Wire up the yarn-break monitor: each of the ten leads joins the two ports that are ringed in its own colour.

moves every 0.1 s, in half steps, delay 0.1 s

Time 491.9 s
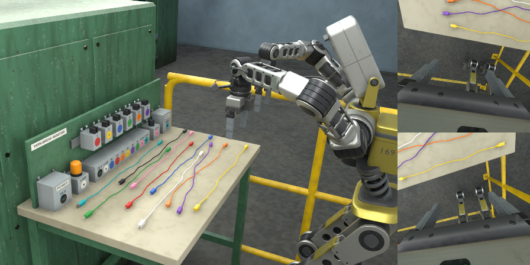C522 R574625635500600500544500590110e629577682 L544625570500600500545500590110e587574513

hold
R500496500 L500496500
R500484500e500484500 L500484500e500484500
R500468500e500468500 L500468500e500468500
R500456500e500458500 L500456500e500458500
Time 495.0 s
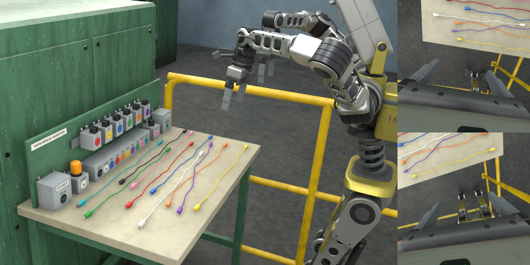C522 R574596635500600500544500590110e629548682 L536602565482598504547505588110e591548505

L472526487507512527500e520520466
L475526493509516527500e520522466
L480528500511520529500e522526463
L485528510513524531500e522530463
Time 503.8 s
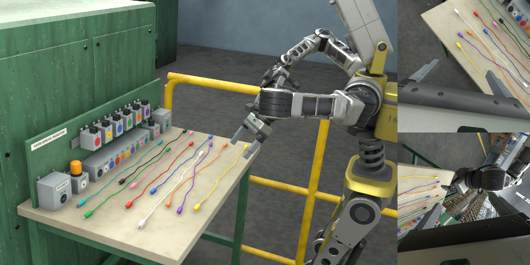C522 R579614618467549419556441442110e646570712 L548646581444581483472500596110e562583522

R588604551563436527500e516520514
R578600566563438523500e515514512
R567594579563442521500e515516512
R556584590561444519500e517516512
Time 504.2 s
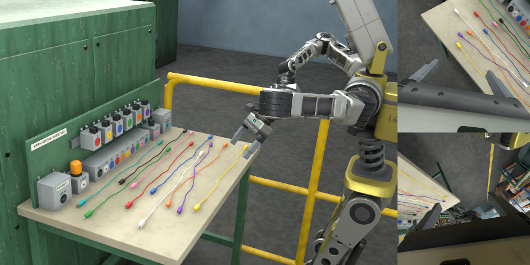C522 R596635631488579440588480457110e650574715 L548646581444581483472500596110e562583522

R545574598560448515500e515514510
R536562603560452513500e515514510
R526548604558456512500e515514510
R519536602555460510500e513510507
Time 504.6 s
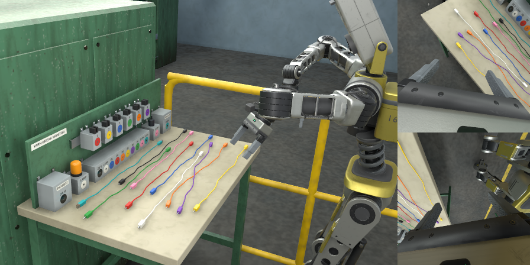C522 R604649653494597476599503488110e654577718 L548646581444581483472500596110e562583522

R513526599553466510500e513508505
R506516594551470508500e513510507
R504506588549474507500e511512507
R501498580545476505500e508506503
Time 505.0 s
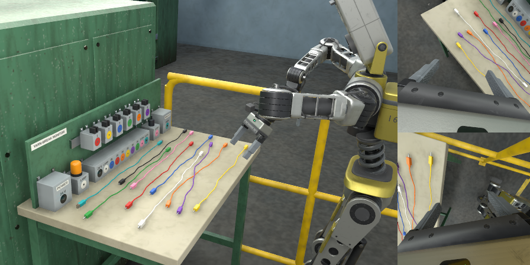C522 R606653673490599512599508514110e657580719 L548646581444581483472500596110e562583522

R500492572541480506500e508504501
R499488566539484504500e508508503
R500486558534488502500e506510503
R500484550530490503500e509508505
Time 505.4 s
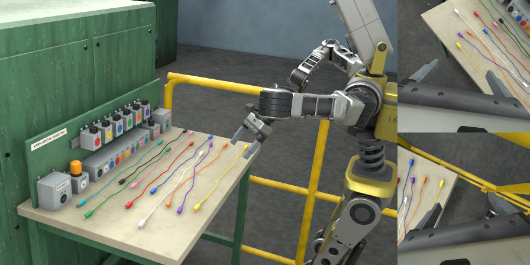C522 R606651688484591537596505528110e660581720 L548646581444581483472500596110e562583522

R498484540527492503500e504504502
R500486532522494502500e504504504
R501486526518494502500e506504503
R500488520514496500500e504502504
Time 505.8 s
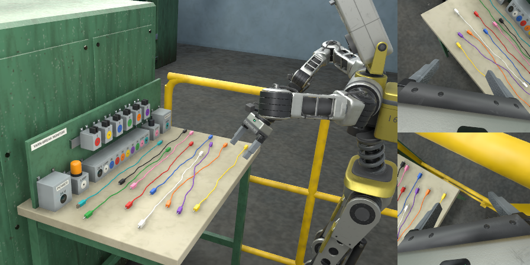C522 R606647695480583551594502534110e661582721 L548646581444581483472500596110e562583522

R500492514510498501500
R499496508
R500500504502500500500
hold
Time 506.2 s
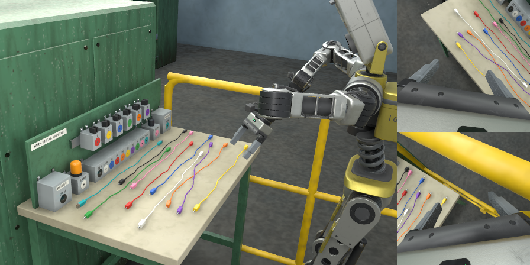C522 R606646697479581555594500535110e661583721 L548646581444581483472500596110e562583522

hold
B500500501
B500500510
B500500526
R498498498 L500500498 B500500543
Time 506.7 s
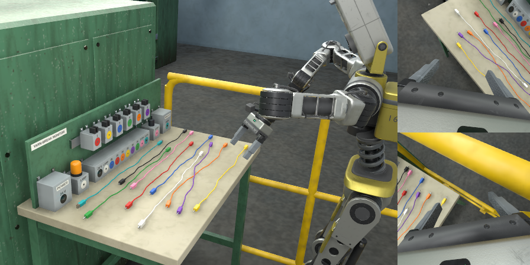C522 R604647696478581555593500537110e657583721 L549646578444581482470500595110e565583519

B500500556
R498500498 L500500498 B500500563
L500500498 B500500563
B500500555
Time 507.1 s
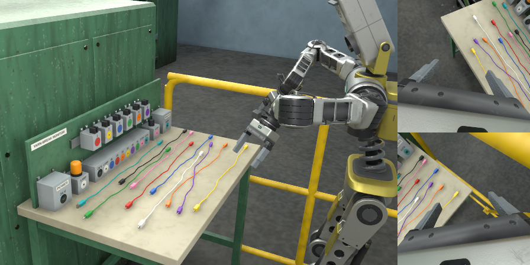C522 R588646684470581550585500552110e634582717 L553646558448581473454500589110e580583502

B500500543
L500500502 B500500526
R502500502 B501500511
L498500504 B504500508
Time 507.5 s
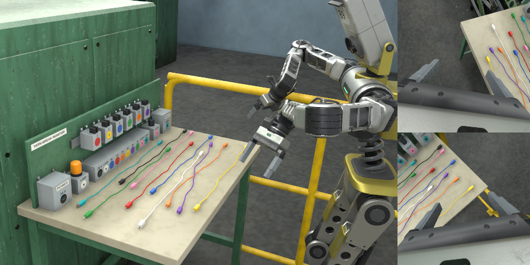C522 R578646674464581547579500561110e623582713 L558646546451581467444500583110e589583494

B510500517
B516500531
L500502496 B521501542
R498500498 B526502552
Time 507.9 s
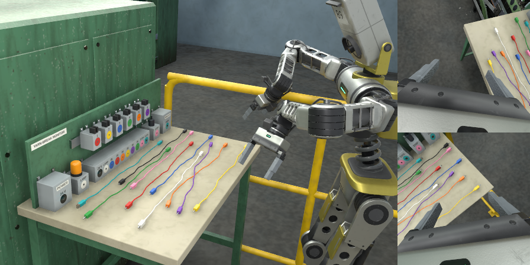C522 R568646669461581544575500566110e608582710 L556646540453581464439500579110e591583489

B530502560
R498500498 B534502567
R498500498500498500500 B536502573
B538502577
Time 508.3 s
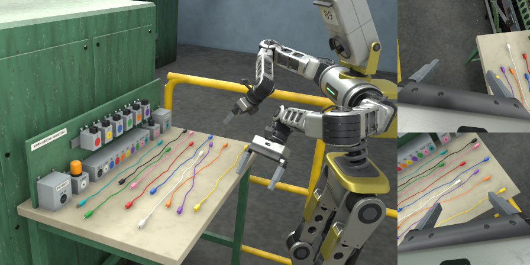C522 R543646651454581536561500579110e572582697 L555646521461581456426500567110e599583477

B539503579
B540503579
B539503577
B537503574
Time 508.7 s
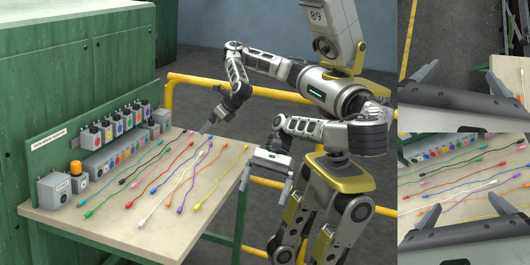C522 R516646621446581524540500591110e534582673 L558646498472581448412500547110e611583465

L502500500 B535502570
B531502563
B527501555
B523501546
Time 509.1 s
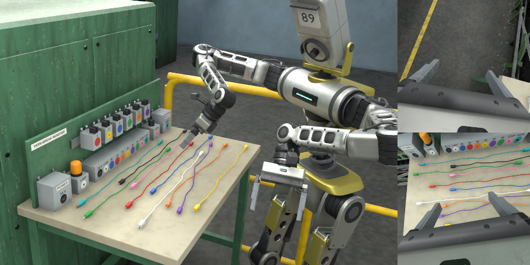C522 R499646591443581513521500598110e507582647 L565647478483581444404500529110e624583458

R500500502 L500498502 B518501536
R500500502 B512501525
B506500513
R502498504500502500500 L498500502 B503500502
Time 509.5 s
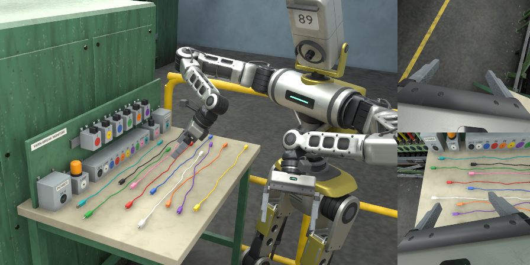C522 R494646575442581507512500599110e498582635 L570646470489581442402500519110e629583456

R500500504 L498500502 B502500491
B504500481
B507499472
R498500502 L498500500 B510499463
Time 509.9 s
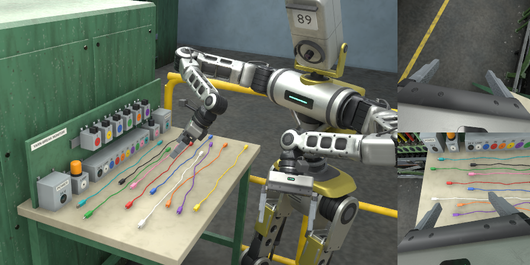C522 R493646579442581510516500599110e499582640 L565646471487581443403500523110e621583454

B512499455
B514500447
B516500440
R500500502 L498500500 B517499434
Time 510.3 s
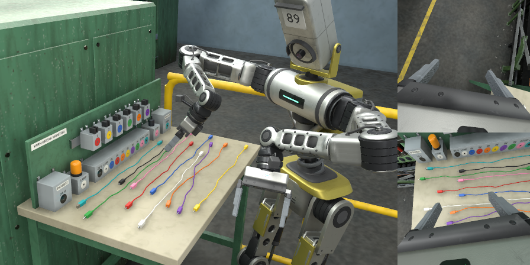C522 R489646594444581518530500595110e505582654 L545646476479581445407500536110e596583451

B518498429
B519498424
L500500502 B520499421
B521499419
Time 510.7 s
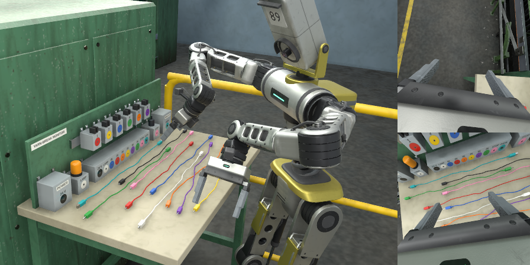C522 R487646617449581529550500587110e517583672 L517646490467581451417500556110e560583455

B521499418
B521498418
B520498419
B520498422
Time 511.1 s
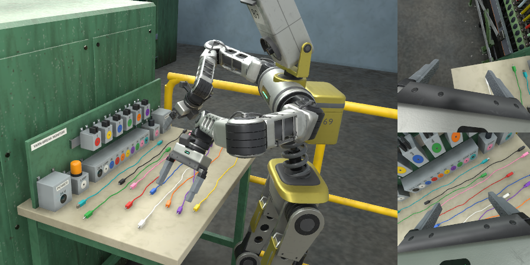C522 R492646642458581541569500572110e534583689 L489646511456581460433500574110e523583467

B519499426
B518499431
B516499436
B515499442
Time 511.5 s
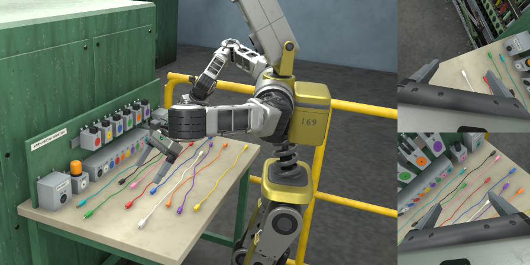C522 R501646663468581549583500555110e551583699 L470647536449581471451500587110e494583485

B513500450
R500500498 L500500498 B511500458
B508500467
B506500476
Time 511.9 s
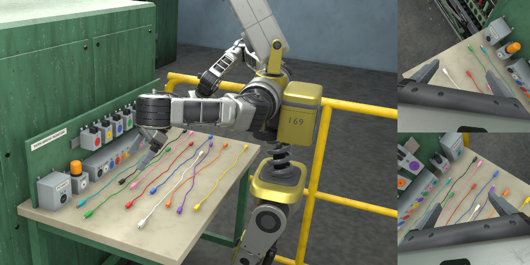C522 R509646675475581553590500543110e563583703 L460647554445581478464500593110e478583498

R500500500 L502498498 B504500485
R498500498
hold
hold
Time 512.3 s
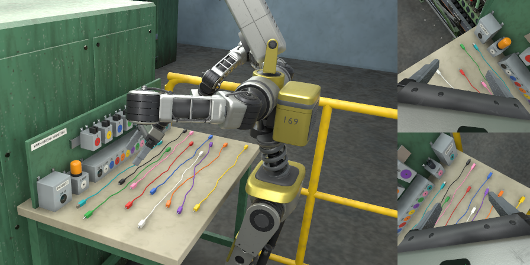C522 R511646678477581554592500539110e565583704 L458646559444581481467500594110e475583501

hold
hold
R489504505500504500481 L488504501500496500481
R477510511500508502460 L474510503500492500460
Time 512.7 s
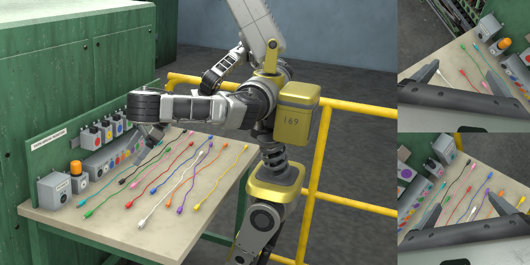C522 R511646678477581554592500539110e564583704 L458646558444581480467500594110e475583501

R460518517498512502460 L456520505500488500460
R444530522498516502466 L440530507500484500460
R425550531498522504500 L420550509502478500469
R411568536499526506500 L409568512502474500500
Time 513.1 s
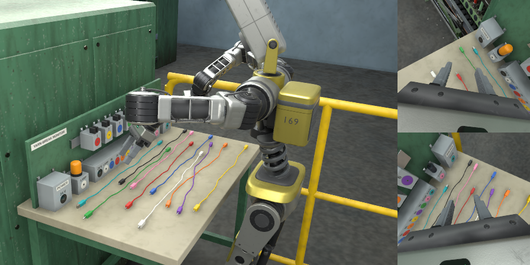C522 R501652682482581556596501529038e556586701 L448652560447581475457500590039e473586506

R411576536499526508500 L409578512500474502500
R419578533499524508500 L417578511500476502500
R431574530501522506500 L428574508502480502500
R440570525501518506500 L438568507502484502500
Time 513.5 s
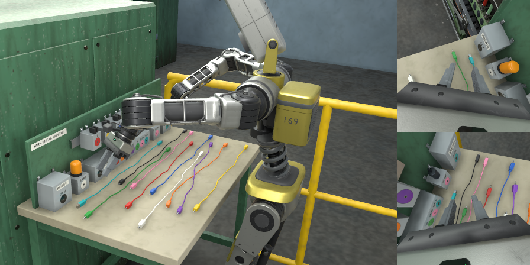C522 R483668689489581558599506510038e543596693 L429668562452581465441500580039e469595518

R450564520501514506500 L448564506502486502500
R458558517498512504500 L458558507502488500500
R467548512498510502500 L466550506502490500500
R475538509500506502500 L474538505500494500500
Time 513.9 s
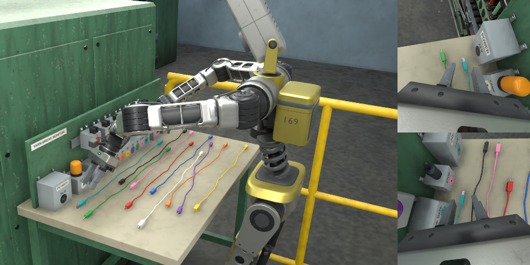C522 R473681694494581559600508499038e535605685 L418681563456581461432499574039e469604527

R487520506 L486520504500498502500
R496506502
R500500500500500500500
hold
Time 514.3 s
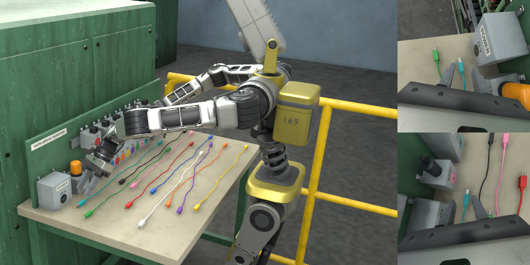C522 R470685695494581559600509497038e534607683 L416685563456581460431498572039e469606530

hold
R501514506
R503528512500498498500 L500502498
R503538512500498496500 L495516494500496498500
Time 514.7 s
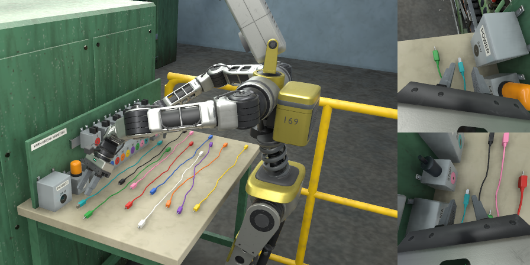C522 R470687695495581559600509497038e534609683 L416685563456581460431498573039e469605529

R501536508 L495530491498494498500
R500528504 L495540491498494498500
R500514502500500498482 L495540491
R506504497499500492500 L497528494500498500500
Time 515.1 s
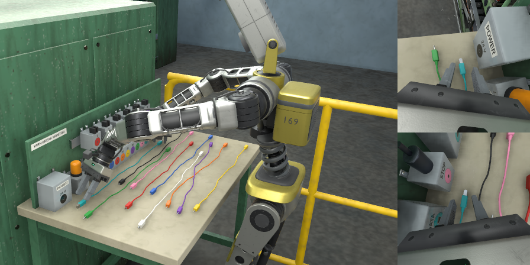C522 R471694697496581559600507498038e533612680 L414692561459581458428500570039e470610533

R509500495501500488474 L500514498500498500461
R506500495501500490500
hold
hold
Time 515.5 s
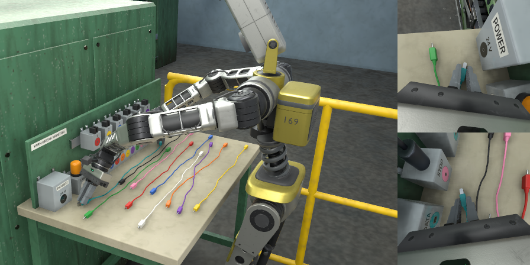C522 R472694696501581559600500498013e531613679 L414694561459581457428500569013e470612534

R502498500 L502498498
R512486497 L509486495
R523472493500502500500 L523472491500496500500
R547460487500506500500 L551460484500492500500
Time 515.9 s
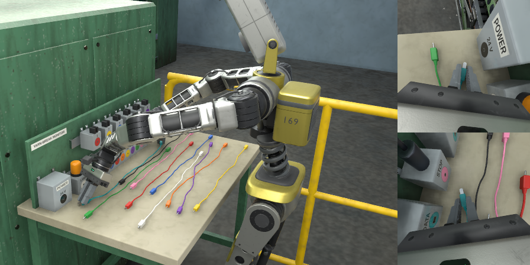C522 R473692696501581559600500498013e533610682 L416692560460581457428500569013e470609531

R568456478500508500500 L576456477500490500500
R589468470500512500500 L599468469500486500500
R603484466500514498500 L615484463500482498500e504482449
R611494464500514498500 L623492462500482498500e507492455
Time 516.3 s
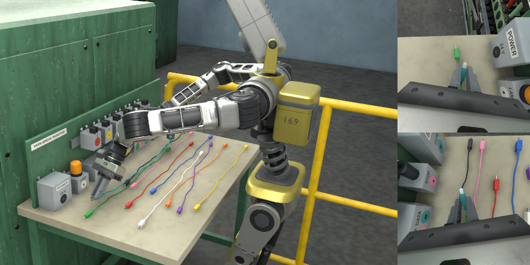C522 R489685690505581558600501491013e542605691 L433685555463581455422499563013e470604519

R611496464500514498500 L625494462498482500500e508498461
R611496464500514498500e539498526 L624496460498482500500
R611496464500514498500e537498522 L622494460500480498500
R613494463500514500500 L624494460500480498500
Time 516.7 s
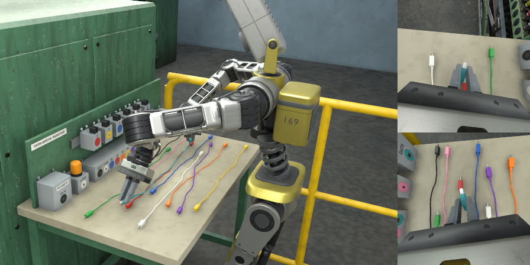C522 R512683683510581558598500482013e551604698 L459683547469581450415499552013e472604511

R611496464500514500500 L625496462498482498500
R607502464500514498500 L619504463498482498500
R601512467500514498500 L611512465500482500500
R589526470502512498500 L601524469500486500500
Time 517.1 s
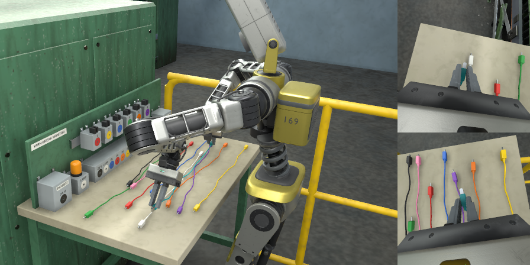C522 R535683675516581556596500472013e559607701 L485683539476581446409500540013e474610507

R576536475500510498500 L586536474500488498500
R547542485500506500500 L553542484500492498500
R521540494 L523540493
R506530497 L506530497
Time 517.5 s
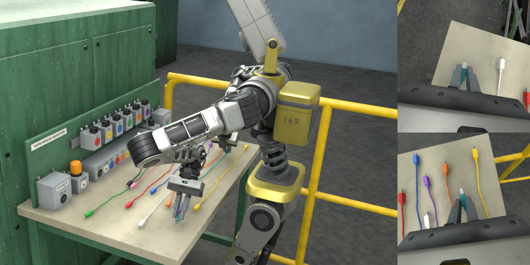C522 R549691670519581556594501466013e561614700 L500691534480581445406500534013e477618509

R500516498 L502516500
L500506502
R500502500
hold
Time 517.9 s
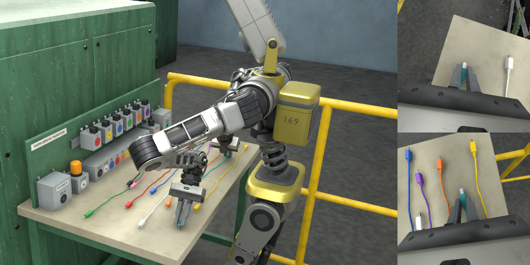C522 R549694670519581555594500466013e560615699 L501694534480581445406500534013e477619509

R500500500 L500500500
R500500500500500500513 L500500500500500500513
hold
R500500500
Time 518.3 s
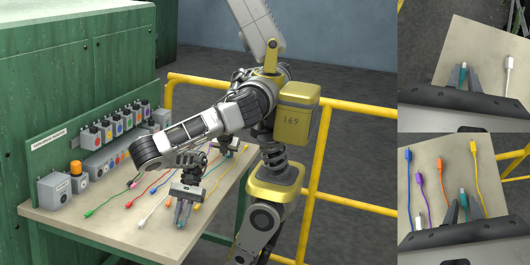C522 R549694670519581555594500466026e561615699 L501694534481581445406500534026e477619509

hold
R500496500 L500496500
R500482500 L498480500
R494464505 L494462505
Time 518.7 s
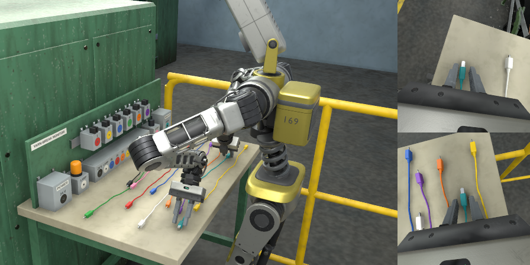C522 R549693670519581555594500466026e561614700 L500692534481581445406500534026e477618509

R475448529 L474448533500498500500
R456442557500502500500 L451442564e469452550
R438456579 L433456586e461434581
R429476588500502498503 L424476595498498500500e470446588
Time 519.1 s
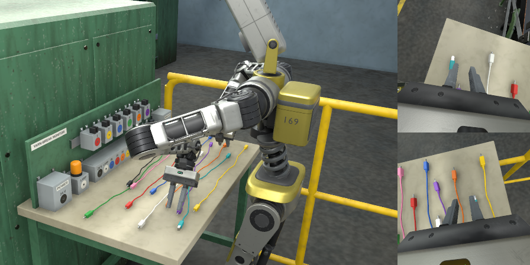C522 R541682681520581555594500466026e566605704 L491682546481581445406500533026e471609518

R426490593500502500500 L421490599
R426496593500504500500e496474502 L421496601500498500500
R424498595 L421500599502498502500
R424500593 L419500600502498502497
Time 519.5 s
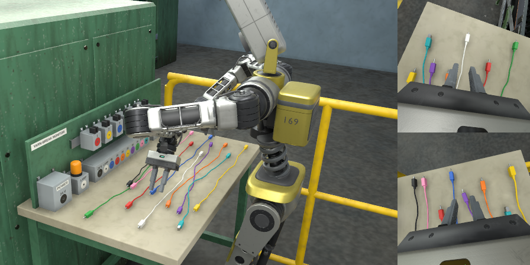C522 R525680701522581554593499463029e565599704 L474680568482581444405500531026e469605535

R426502591500502502500 L421502599504498500500
R427502589 L421506601510498497487
R433504584 L424516595527498493500
R438508575500500500500 L431526586543500489490
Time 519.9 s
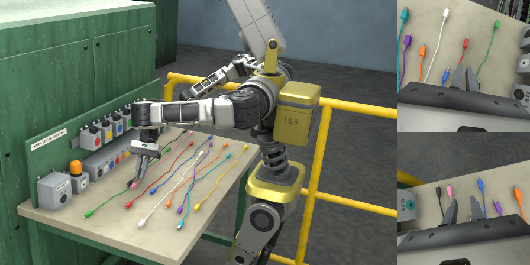C522 R510681720522581554592500462029e559600702 L458681589486586451404501529010e471606550

R445514565 L447536562545500489500
R452520556502500502500 L466540540539500490500
R464522542 L482538518524500495500
R475518529500500500500 L494532505510500499500
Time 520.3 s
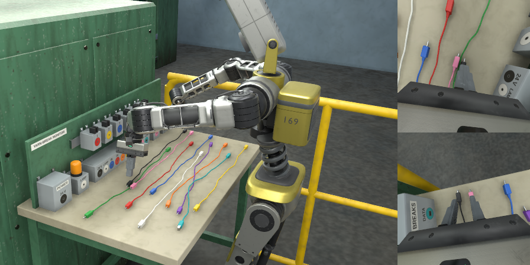C522 R500684733523581554592500461029e550604697 L450689599493597475404500528000e472610548

R486512516500500500500 L500528502
L500524500
L496514500
L492506503
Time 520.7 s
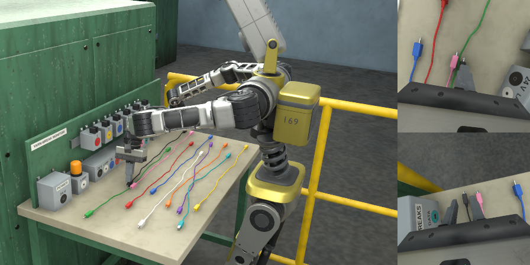C522 R498685735523581554592500461029e548606695 L449693599493597476404500529000e473613548

L485506506
L479506506
L477506507
L479504508496500502517
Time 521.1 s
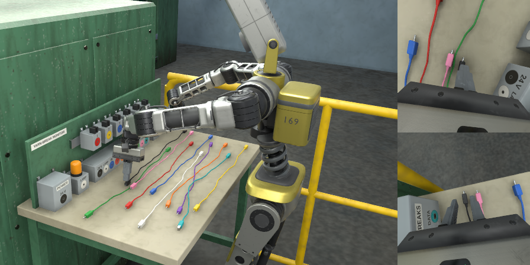C522 R498685735523581554592500461029e548606695 L446693601493597476404500529000e474613551

L487488510475506509500
L497470512455510515521
L502458514452512517500
L503462510459508515500
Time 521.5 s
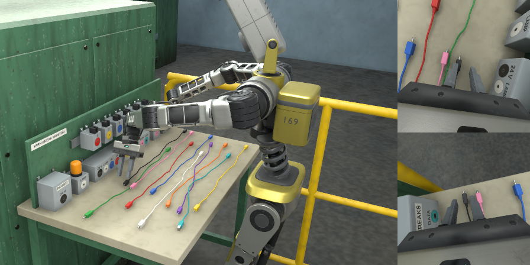C522 R498686735523581554592500461029e548606695 L444688603483587454406500534028e480613568

L501478506477504509500
L502494502492502503500
hold
hold
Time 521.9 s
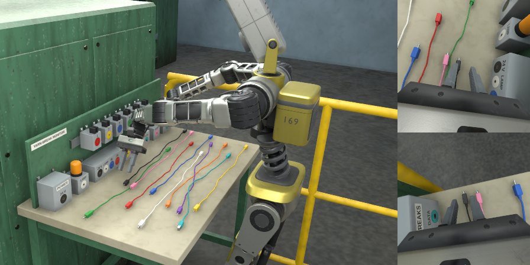C522 R498685735523581554592500461029e548606695 L445685604479581445407500536028e484613574

L510508497500514502504
R500502502 L521518492500524502500
R503514506500502500500 L515524486500518500500
R505528509 L503526488
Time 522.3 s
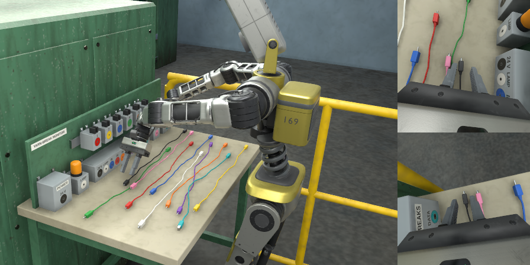C522 R498686735523581554592500461029e547607695 L447688602472581448411499546032e481613568

R505536511500502500500 L497530490
R505536509 L495528492
R502524504 L497520494
R500514500500500500471 L500510498500502500468
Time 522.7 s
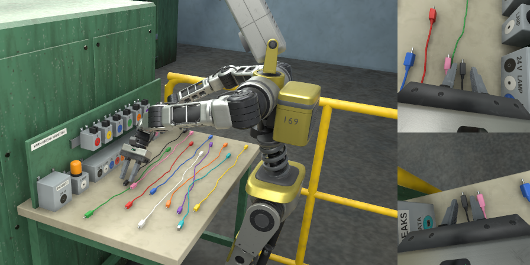C522 R499693737524581554592500460029e546612692 L447694600473581448412500547032e482616568

L500504500
hold
hold
R502498500 L500498500
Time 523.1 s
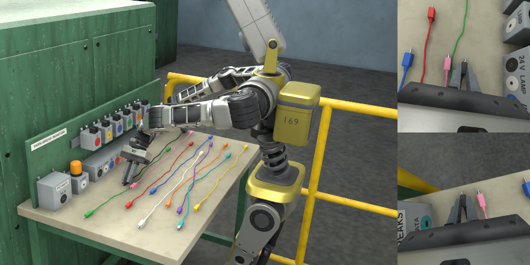C522 R499694737524581554592500460013e546612692 L447694600472581448412500547013e482616568

R506482497 L502482498
R511460495 L504460496
R524434481500504500500 L511434489
R543418467500506500500 L518418482500502500500
